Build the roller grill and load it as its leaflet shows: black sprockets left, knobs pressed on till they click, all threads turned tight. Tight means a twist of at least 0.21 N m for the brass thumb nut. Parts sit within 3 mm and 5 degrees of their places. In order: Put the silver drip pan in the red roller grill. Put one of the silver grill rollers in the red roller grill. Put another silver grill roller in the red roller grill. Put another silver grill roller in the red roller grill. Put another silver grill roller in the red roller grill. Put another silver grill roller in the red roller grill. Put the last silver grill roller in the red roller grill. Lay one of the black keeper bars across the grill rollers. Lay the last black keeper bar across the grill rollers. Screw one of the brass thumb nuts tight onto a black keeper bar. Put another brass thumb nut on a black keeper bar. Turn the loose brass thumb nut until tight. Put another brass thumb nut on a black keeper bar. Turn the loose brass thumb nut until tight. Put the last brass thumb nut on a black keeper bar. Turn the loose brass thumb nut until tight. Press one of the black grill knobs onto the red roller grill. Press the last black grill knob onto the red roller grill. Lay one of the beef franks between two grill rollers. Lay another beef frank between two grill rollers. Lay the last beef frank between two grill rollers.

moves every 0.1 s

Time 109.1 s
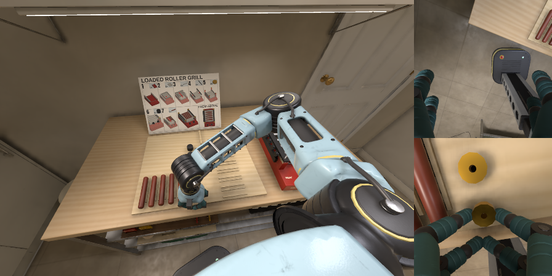C546 R488632297500600501600500496021t519483630i519519631m481506626r481494626e553556331 L390541256500600500588500547111t519566631i519434631m481434631r481566631e398509184 E472546

R501484500t500512496i500480493r500504499e501489500
R504474508500499500500i500481493m500496499
R511469522500496500500t500511496m500497499r500503499
R524469536500491500500t500511497i500482494
R538470544500486500500t500510497i500483494m500498499r500502499
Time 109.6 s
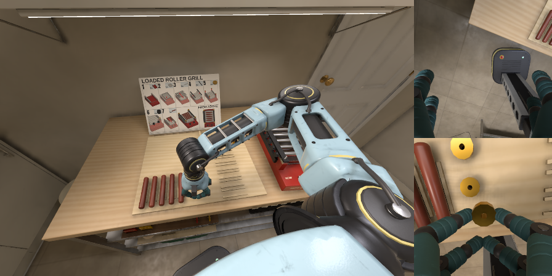C546 R493622306500600500600500502021t519482630i519519631m481506627r481493627e561551331 L390542256500600500588500547111t519566631i519434631m481434631r481566631e398509183 E472546

R551473546500482500500
R559476544500480500500t500509497i500484495m500499500r500501500
R564478540500480499500i500485495m500501500r500500501
R566479537500479499500t500508497i500486495r500499500
R568480534501479499500t500508498i500487496m500501501
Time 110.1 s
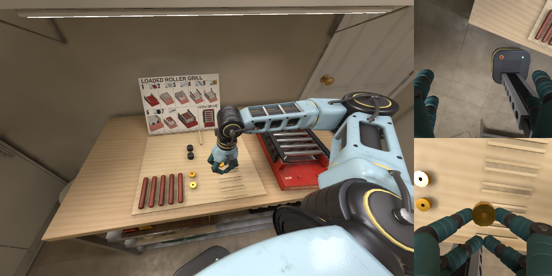C546 R517612324499600500595501531022t519482631i519520631m481508627r481492627e591549317 L390541256500600500588500547111t519566631i519434631m481434631r481566631e397509183 E472546

R569481532501479499500t500507498r500499500
R571482529501479499500m500501501
R572482526500478498500r500499501
R574483522500478498500i500488496m500501500r500498501
R575483518500478498500t500507498e523514452
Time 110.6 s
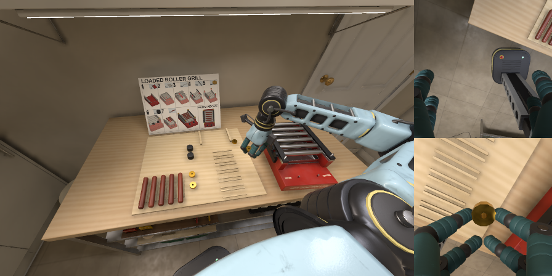C546 R548604336499600500580501560022t519482631i519520631m481509628r481491628e610553295 L390541256500600500588500547111t519566631i519434631m481434631r481566631e397509183 E472546

R576484511501478498500i500489496m500501500e520517450
R576484503500478499500m500501500e515518452
R573486491500479499500e512512449
R568489477500481499500i500488496e510502442
R555491468500485498500e507492442
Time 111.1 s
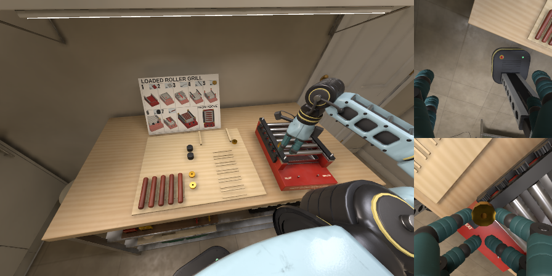C546 R579598333498600500558501581022t518482631i519520631m481510628r481490628e617559271 L390542256500600500588500547111t519566631i519434631m481434631r481566631e397509183 E472546

R538494466500491498500i500487496m500499500r500501500e503487450
R520496473e501487464
R509499484
Ri500488496
hold
